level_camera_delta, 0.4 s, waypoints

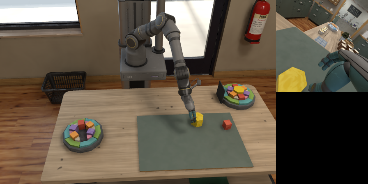R 253 889 837, 21 98 -6, 1 -6 -100, 44, tips 12 11 104, 20 68 105, 5 68 106. Base. Camera 974, -1 66 76, 100 1 0

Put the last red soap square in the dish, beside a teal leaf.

R675509500501476492501t500500500i500500500
